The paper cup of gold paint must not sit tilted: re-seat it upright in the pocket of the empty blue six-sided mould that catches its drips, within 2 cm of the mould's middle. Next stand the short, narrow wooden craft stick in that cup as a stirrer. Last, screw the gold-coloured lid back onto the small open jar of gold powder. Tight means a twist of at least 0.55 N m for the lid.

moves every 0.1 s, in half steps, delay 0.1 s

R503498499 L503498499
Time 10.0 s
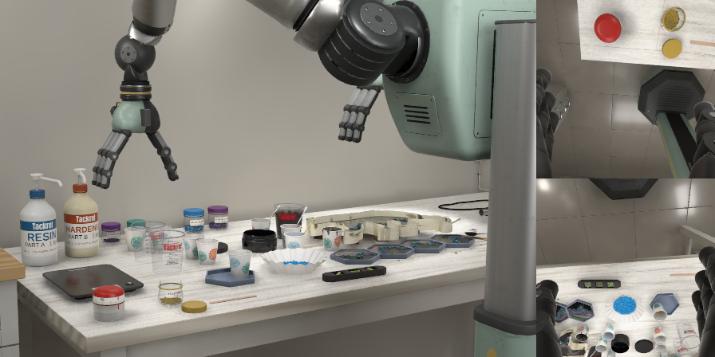C509 R557546683500600500415500447126t500425645i523574647m500574647r477574647e614455726 L437567662500600500585500553126t500576645i523426647m500426647r477426647e464456601

Ri500503499r500503499
Ri500511495r500511495
Ri500517491r500517491
Ri500519489r500519489
Ri500516489r500516489
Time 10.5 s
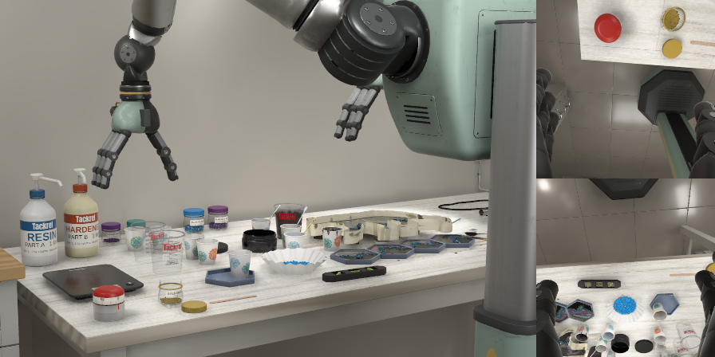C509 R557546683500600500415500447126t500425645i523589639m500574647r477589639e614455726 L437567662500600500585500553126t500576645i523426647m500426647r477426647e464456601

Ri500512491r500512491
Ri500508493r500508493
Ri500505496r500505496
hold
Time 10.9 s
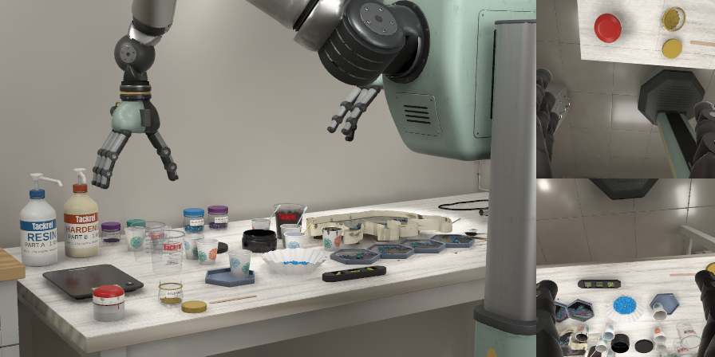C509 R557546683500600500415500447126t500424645i523601630m500574647r477601630e614455726 L437567662500600500585500553126t500576645i523426647m500426647r477426647e464456601

R504504500 L504502500
R504516500e499520502 L504514500e500518504
R503532499e500536500 L503530499e500536504
R503544499e499546502 L503544499e500546504
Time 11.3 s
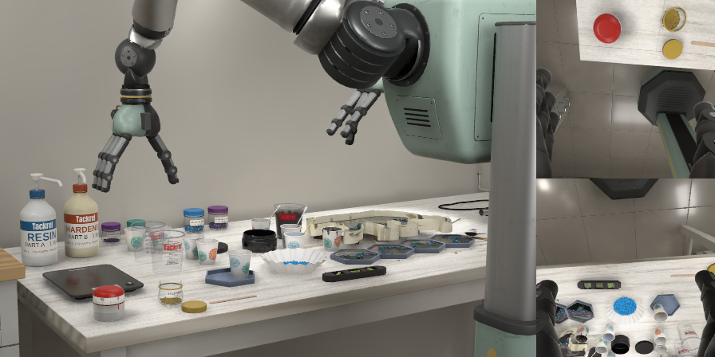C509 R557550683500600500415500447126t500424645i523603629m500574647r477603629e614459726 L438571662500600500585500553126t500576645i523426647m500426647r477426647e464460601

R503552499e496550503 L503550499e496548507
R504550497e496548503 L503548499e496548507
R504542497e499544502 L503540499e499544506
R505538498e500542500 L503536499e500542504
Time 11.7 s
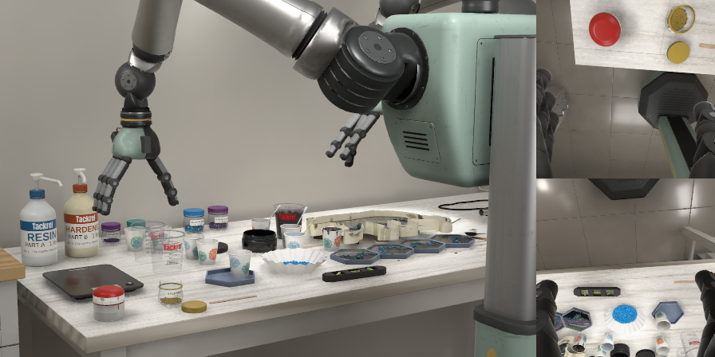C509 R557560683500600500415500447126t500424645i523603629m500574647r477603629e613467726 L437580663500600500585500553126t500576645i523426647m500426647r477426647e463468601

R504538500e502542501 L505536498e500542504
R503534499e503540499 L503534499e501540503
R503524499e504532497 L503524499e504534502
R503508499
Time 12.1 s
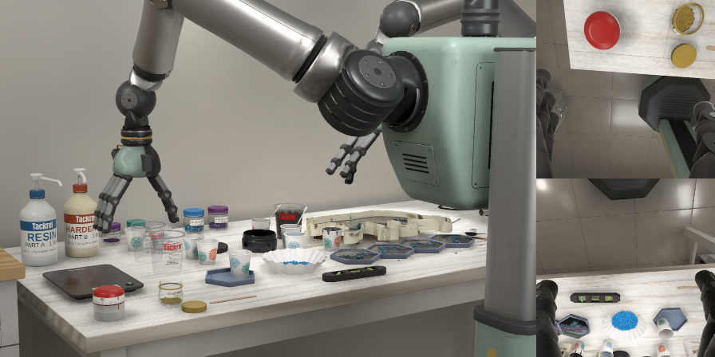C509 R557569683500600500415500447126t500424645i523603629m500574647r477603629e614477726 L437589662500600500585500553126t500576645i523426647m500426647r477426647e464479601

hold
hold
hold
hold
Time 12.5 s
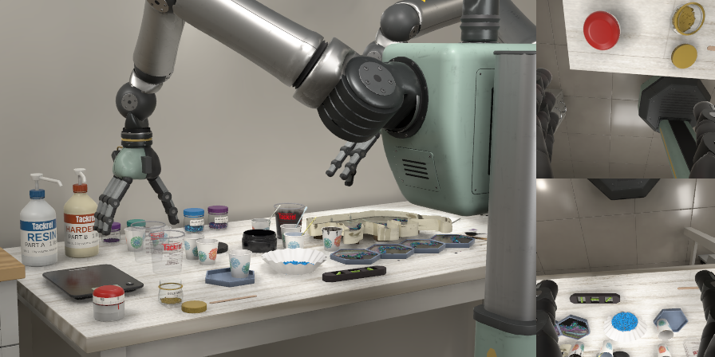C509 R557569683500600500415500447126t500424645i523603629m500574647r477603629e614478726 L438589662500600500585500553126t500576645i523426647m500426647r477426647e464479601

hold
R503500499 L501498498
L498496495502496501500
L492492489503492499500
L487490485504490500500
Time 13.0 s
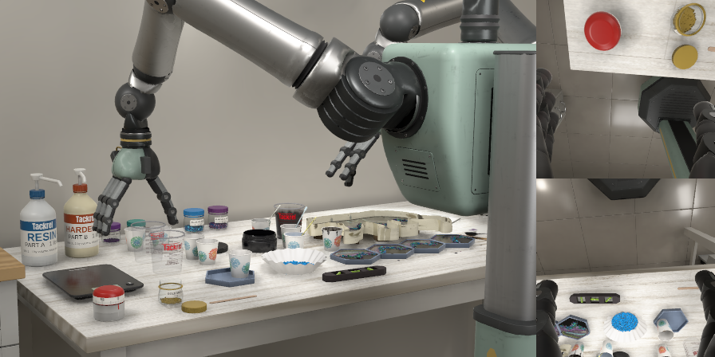C509 R557569683500600500415500447126t500424645i523603629m500574647r477603629e614478726 L437589662500600500584500554126t500576645i523426647m500426647r477426647e464479600

L482488482505486498500
L478486476506482496500
L473484473508478497500e497504465
L473486469510476498500e497506461
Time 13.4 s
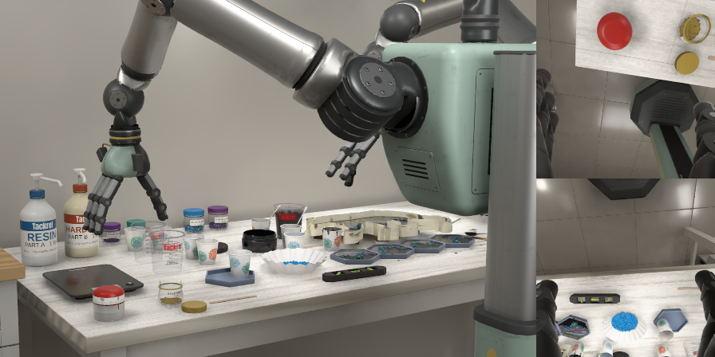C509 R557569683500600500415500447126t500424645i523603629m500574647r477603629e614478726 L432586658502600505576495565126t500576645i523426647m500426647r477426647e463480591

L472486466512474495500e496512454
L472488462512470493500e496518449
L473492460513468491500e496524445
L475496459514466489500e495530442
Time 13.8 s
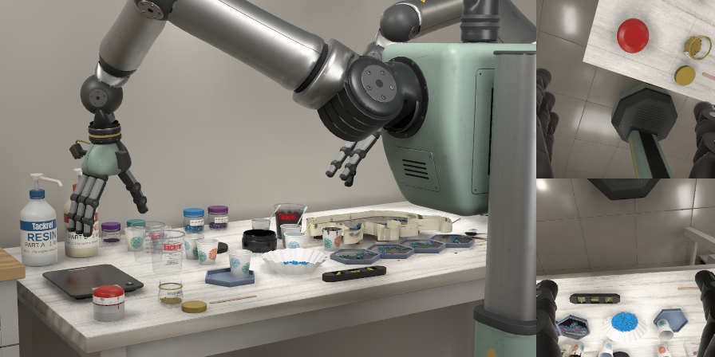C509 R557569683500600500415500447126t500424645i523603629m500574647r477603629e614478726 L426584651504599513563487577126t500576645i523426647m500426647r477426647e462482582

L477502460515466487500e495536442
L481508462517464484500e497542443
L487516467519464480500e497550443
L495522473519464478500e497558447
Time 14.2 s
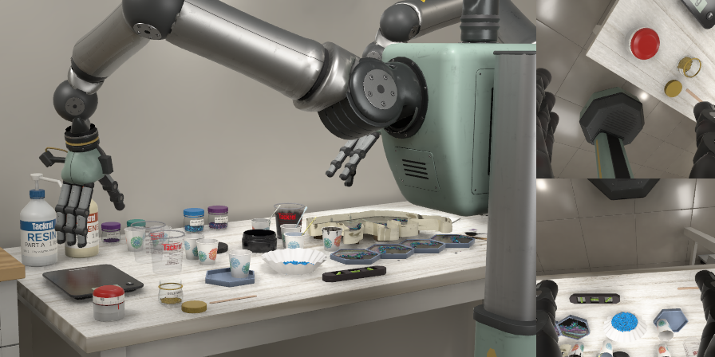C509 R557569683500600500415500447126t500424645i523603629m500574647r477603629e614478726 L420586642510595529535469589126t500576645i523426647m500426647r477426647e461493565

L503528481519466474500
L511534492520466472500
L517538506521468470500
L528544520521472466500
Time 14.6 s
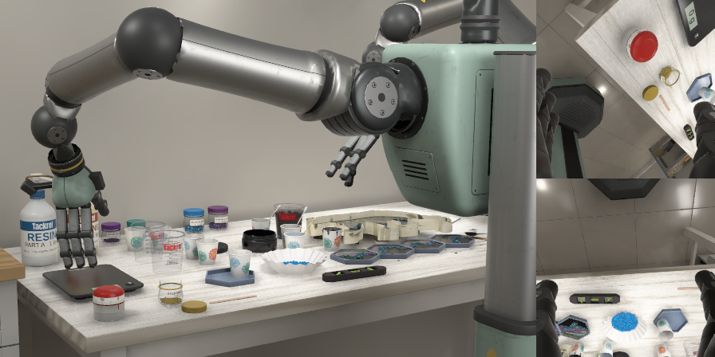C509 R557569683500600500415500447126t500424645i523603629m500574647r477603629e614478726 L420591640517588544508454588126t500576645i523426647m500426647r477426647e461505556

L536546535520476463500e495594491
L547546554519480460500
L558542573520484459500e491604518
L567536586518488458500e493596532
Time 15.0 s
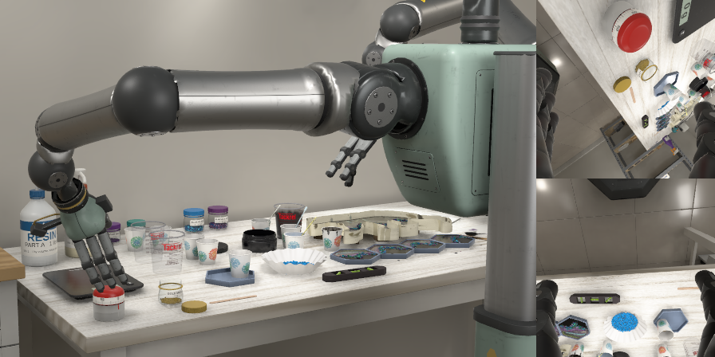C509 R557569683500600500415500447126t500424645i523603629m500574647r477603629e615478726 L427601649530573561477443579126t500576645i523426647m500426647r477426647e460526553

L574522603518492458500e492594547
L583514616516498459500e493590565
L580506624515502465500e494578577
L571498628512504475500e494562586
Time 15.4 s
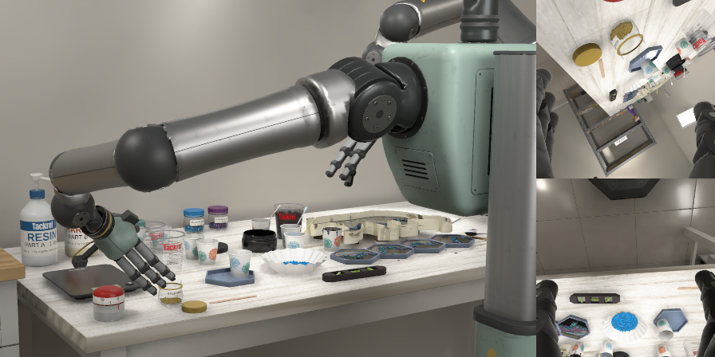C509 R557569683500600500415500447126t500424645i523603629m500574647r477603629e614478726 L443607671547552572454445570126t500576645i523426647m500426647r477426647e459546563

L567492628511504483500e493548592
L567484628511506487500e495534598
L575476630510510489500e497522606
L580466628506512492500e499510611
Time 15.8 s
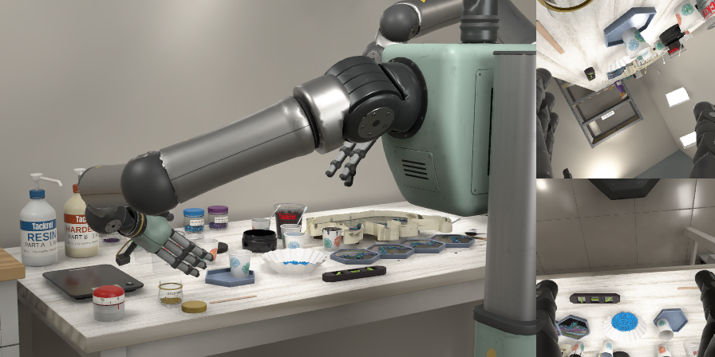C509 R557569683500600500415501447126t500424645i523603629m500574647r477603629e614478726 L458606700557537573448447567126t500576645i523426647m500426647r477426647e458557583

L585456626504512495500e503498613
L587450623504514500500e507482613
L589448615504514502500e510470612
L597456603499516506500e514462612
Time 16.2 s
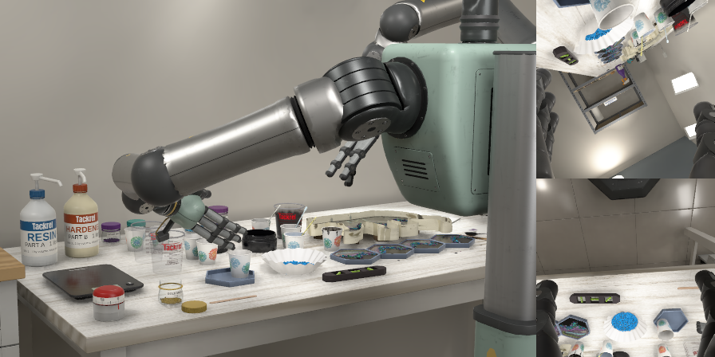C509 R557569683500600500415501447126t500424645i523603629m500574647r477603629e614478726 L479596731567531567454446571126t500576645i523426647m500426647r477426647e459554613

L613486579490520515500e522458611
L619522553479524525500e532454612
L609540533475526532500e540448609
L588542521475524537500e545442600
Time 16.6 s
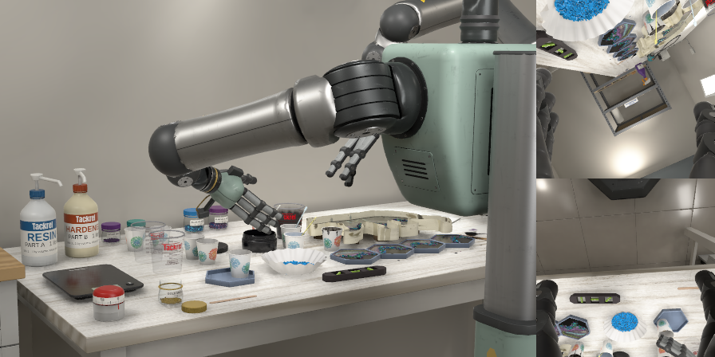C509 R557569683500600500415501447126t500424645i523603629m500574647r477603629e614478725 L503596747572547551474449582126t500576645i523426647m500426647r477426647e465544636

L566536515478522540500e550436593
L542528509481518544500e552432581
L523520507482514547500e556434576
L504512506483512548500e563434566
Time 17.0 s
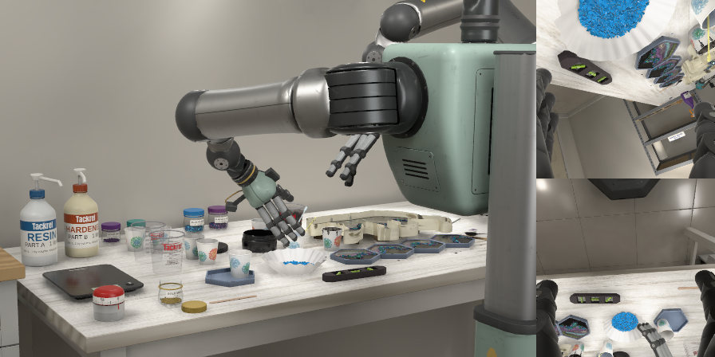C509 R557569683500600500415500447126t500424645i523603629m500574647r477603629e614478726 L515605749560574531502460592126t500576645i523426647m500426647r477426647e475530653

L485504504485510544500e560438558
L467500495484504541500e553446546
L453496486482496533500e548454534
L444488482481492529500
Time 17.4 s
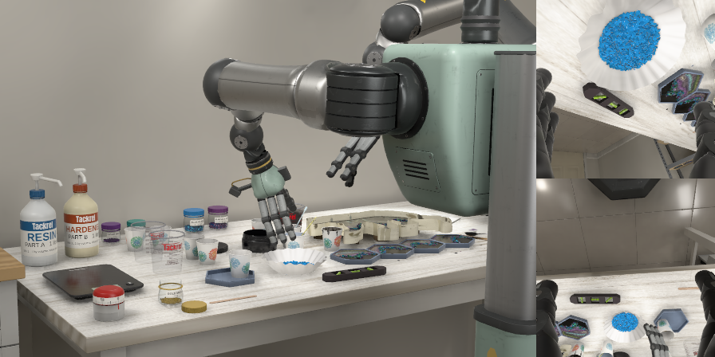C509 R557569684500600500415500447126t500424645i523603629m500574647r477603629e614478726 L509606750534592518518474595126t500576645i523426647m500426647r477426647e486517663

L443484481482490527500
L446476483484488523500
L452474485488488521500
L457472488490490520500e534476517
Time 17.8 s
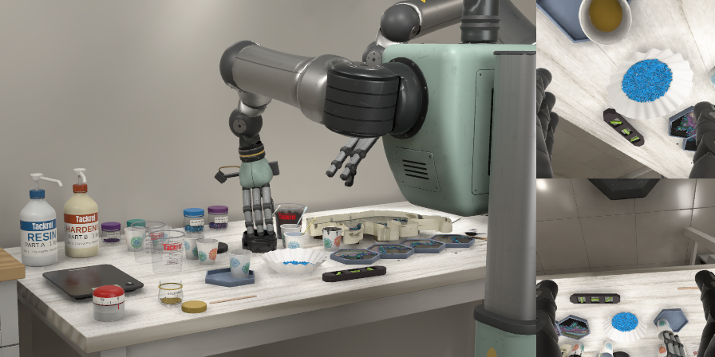C509 R557569683500600500415500447126t500424645i523603629m500574647r477603629e614478725 L496603746516598508513489599126t500576645i523426647m500426647r477426647e493512666

L461470488491492518500
L469472490493492514500
L475476492497492512500
L480480495498494508500
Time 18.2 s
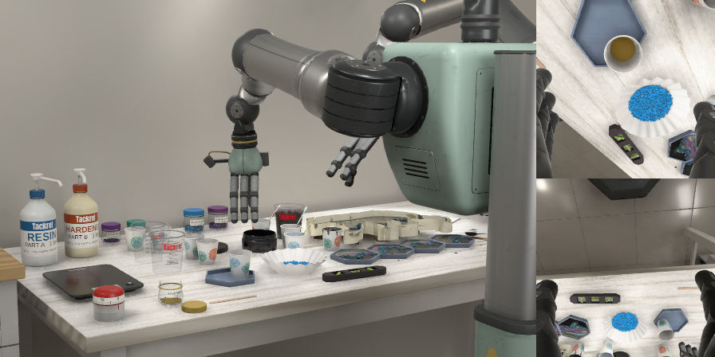C509 R557569683500600500415500447126t500424645i523603629m500574647r477603629e614478726 L488597744503600503507496600126t500576645i523426647m500426647r477426647e497507668

L487486494497496505500
L496492494498498504500
L500496496
hold
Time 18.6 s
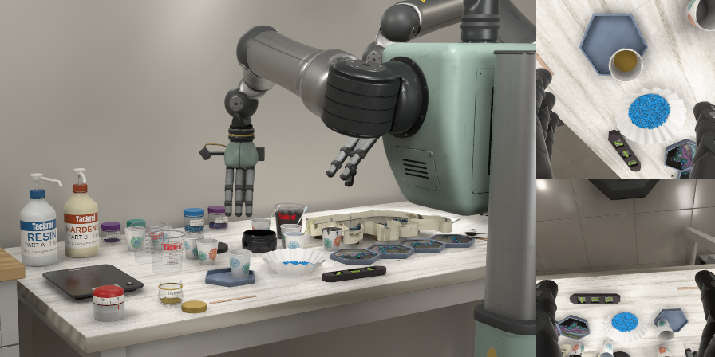C509 R557569683500600500415500447126t500424645i523603629m500574647r477603629e614478726 L485595744500600502505498600126t500576645i523426647m500426647r477426647e498506669

hold
hold
L502498496
hold
L504496493
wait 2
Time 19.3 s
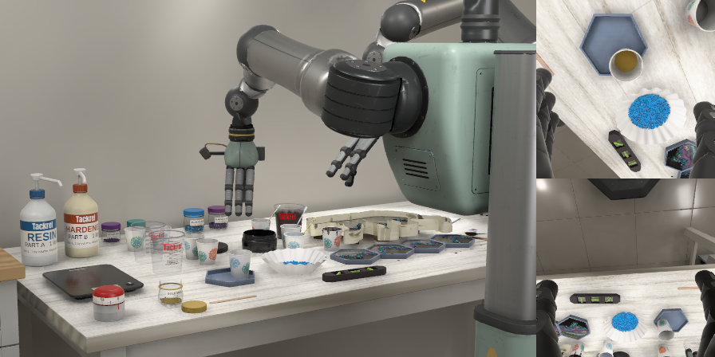C509 R557569683500600500415500447126t500424645i523603629m500574647r477603629e614478726 L485594744499600502505498600126t500576645i523426647m500426647r477426647e498506668

hold
Rt500503500m500497500 L502508496t500497500i500503500m500503500r500503500
Rt500507500m500494500 L502520496t500493500i500507500m500507500r500507500
Rt500509500m500491500 L502526496t500491500i500509500m500509500r500509500
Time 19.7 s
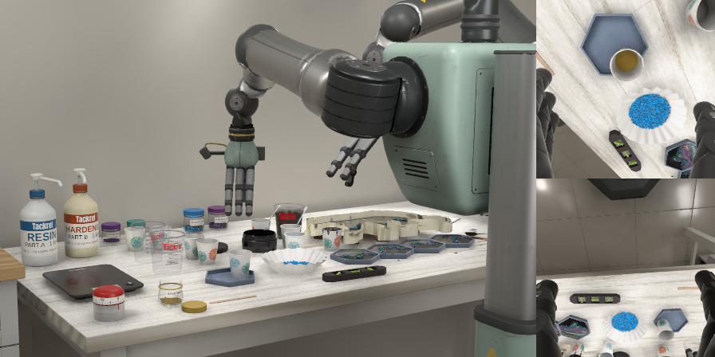C509 R557569683500600500415500447126t500425645i523603629m500573647r477603629e614478726 L485595744500600502505498600126t500575645i523427647m500427647r477427647e498506668

Rt500510500m500490500 L502526496t500490500i500510500m500510500r500510500
Rt500505501m500497501 L502524496t500490500i500510500m500510500r500510500
Rt500510502i500496503m500483502r500496503 L500524496t500492500i500511500m500511500r500511500
Rt500498499i500499500m500499499r500499500 L502524496t500494500i500510500m500510500r500510500
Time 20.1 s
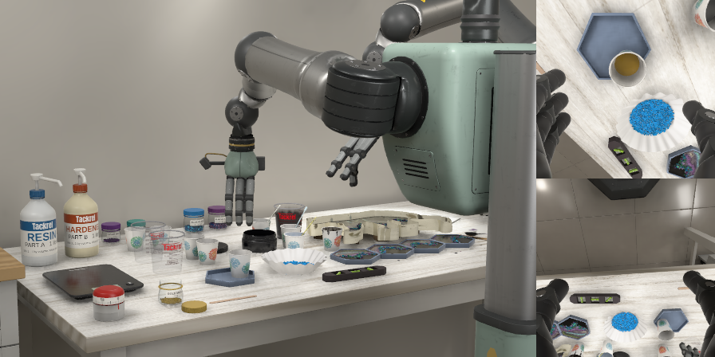C509 R557569683500600500415500447109t500436646i523603629m500562647r477603629e614478726 L485601744500600502505498600106t500563645i523439647m500439647r477439647e497509669

Rt500500499i500501499m500500499r500501499 L502520496t500494500i500504500m500504500r500504500
Rt500500498m500504498 L502510496t500493500i500504500m500504500r500504500
Rt500502500i500501500m500496500r500501500 Lt500501500i500502500m500502500r500502500
Rt500514501i500497503m500477500r500497503 Lt500492501i500508500m500508500r500508500
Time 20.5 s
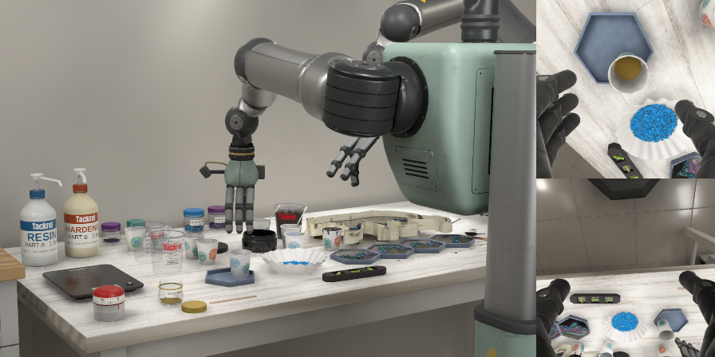C509 R557569683500600500415500447104t500437645i523603629m500559647r477603629e614478726 L485605744500600502505498600091t500556646i523448647m500448647r477448647e497512669

Rt500503500i500499501m500498500r500499501 L502498496t500500499i500501500m500501500r500501500
Rt500499499m500507499 Lt500497499
Rm500513499 Lt500499499
Ri500501499r500501499
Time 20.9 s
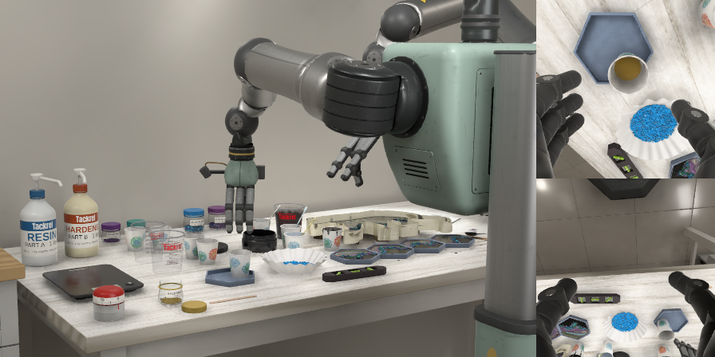C509 R557569683500600500415500447096t500441645i523602630m500554647r477602630e614478726 L485605744500600502505498600085t500553645i523451647m500451647r477451647e497512669

R502498496
hold
hold
hold
L499512497t500497500i500501500m500501500r500501500
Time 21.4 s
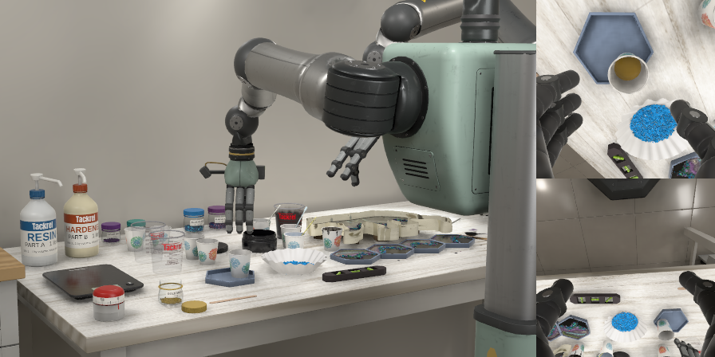C509 R557569683500600500415500447101t500440645i523602629m500559647r477602629e614478726 L485605744500600502505498600085t500552645i523450647m500450647r477450647e497512669

L498528499501500503500t500498500i500499500m500499500r500499500
L496542500t500495500i500501500m500501500r500501500
L496546500t500499500
L496544498i500499500m500499500r500499500
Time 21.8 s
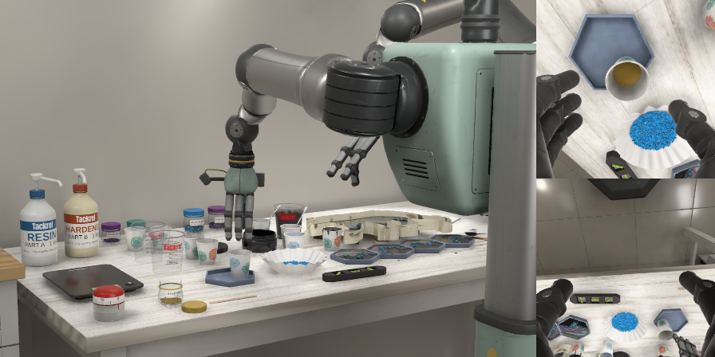C509 R557569683500600500415500447101t500440645i523602629m500559647r477602629e614478726 L484612744499600502505498600082t500549645i523450647m500450647r477450647e499518670

L499538497t500498500i500501500m500501500r500501500
L501534498t500495500i500503500m500503500r500503500
L502534496t500501500i500501500m500501500r500501500
L500530496t500498500i500503500m500503500r500503500
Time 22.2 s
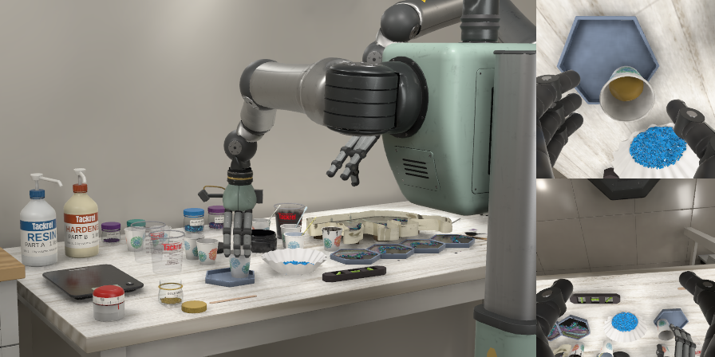C509 R557569683500600500415500447101t500440645i523602629m500559647r477602629e614477726 L484620745499600503505498600079t500548645i523451647m500451647r477451647e500523671

L502524496t500498500i500504500m500504500r500504500
L502512496i500504500m500504500r500504500
Lt500502500i500500499m500500499r500500499
Lt500498500i500502500m500502500r500502500
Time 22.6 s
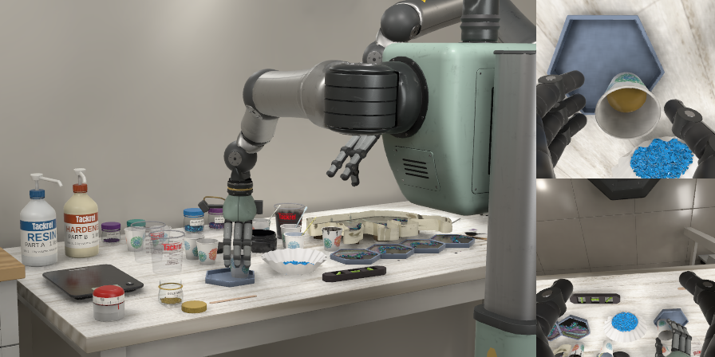C509 R557569683500600500415500447101t500440645i523602629m500559647r477602629e614477726 L484626745499600503505498600074t500546645i523455647m500455647r477455647e501527672

Lt500501500i500501500m500501500r500501500
Lt500497500i500505500m500505500r500505500
Lt500494500i500508500m500508500r500508500
Lt500491500i500510500m500510500r500510500
Lt500489500i500511500m500511500r500511500
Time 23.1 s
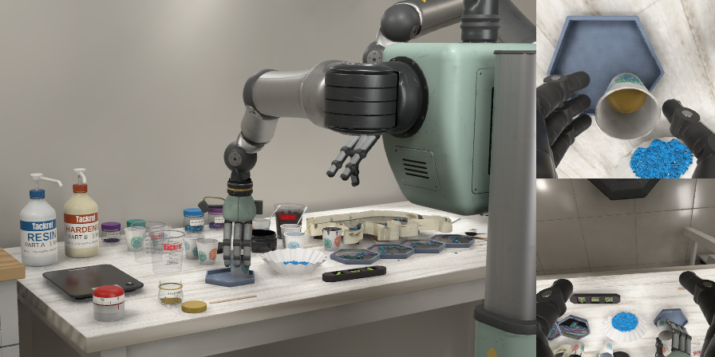C509 R557569683500600500415500447101t500440645i523602629m500559647r477602629e614478726 L484626745498600503505497600065t500543645i523461647m500461647r477461647e501527672

Lt500488500i500511500m500511500r500511500
Lt500488500i500511500m500511500r500511500
Lt500492500i500505500m500505500r500505500
Lt500501500i500505500m500500499r500505500
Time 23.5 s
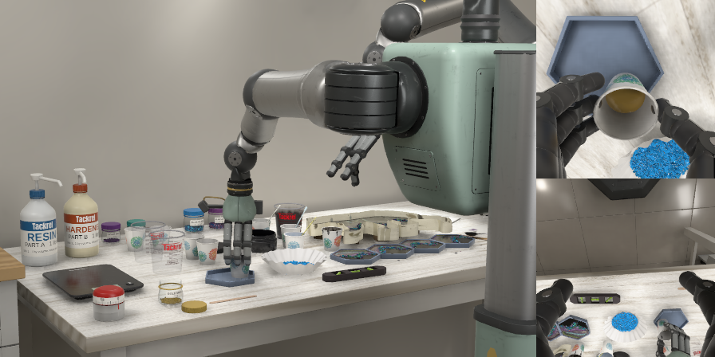C509 R557569683500600500415500447101t500440645i523602629m500559647r477602629e614478726 L484626745498600503505497600046t500533646i523474647m500470647r477474647e501527672

Lt500496499i500500499m500504499r500500499
L503498495t500494498i500501499m500505498r500501499
L503488495m500505499
L502478496t500494498m500506499r500501500
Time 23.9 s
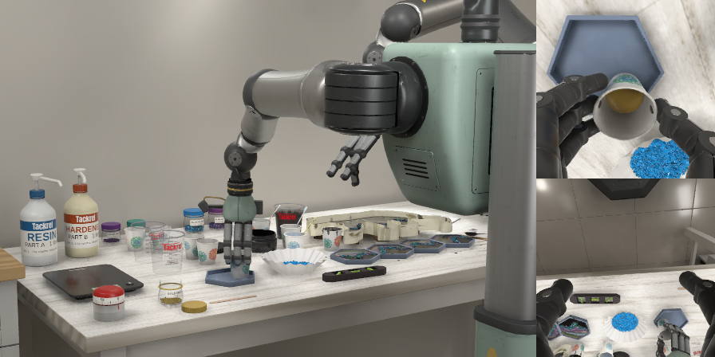C509 R557569683500600500415500447101t500440645i523602629m500559647r477602629e614478726 L484626744498600503505497600046t500532645i523476646m500469647r477475646e501527672

Lr500502500
L503494495t500495499
Lm500507499
L500496496
